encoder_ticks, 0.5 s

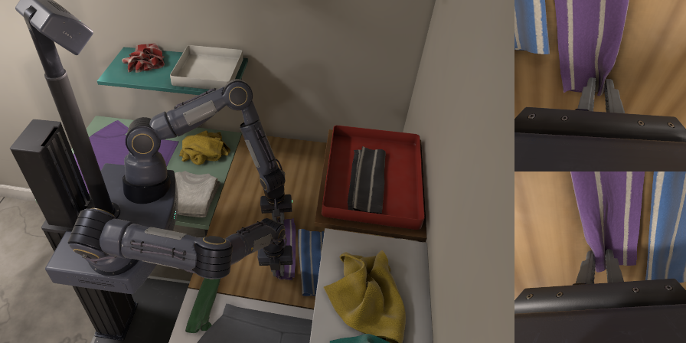R joints 5 86 35 74 -84 54 -29, 538 5 765, 11 1 -99, 99 11 11, 15. L joints 18 65 10 92 -70 29 -34, 510 229 765, 11 1 -99, -99 -12 -11, 14. Torso joints 594. Base. Camera 647 -918 2154, -13 70 -70, 99 16 -2
2104,3031,2451,2891,1091,2663,1723,15,2250,2787,2165,3095,1251,2382,1659,14,594,0,0,2048

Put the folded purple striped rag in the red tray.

2102,3033,2453,2880,1096,2667,1712,11,2250,2788,2167,3087,1255,2389,1652,7,594,0,0,2048
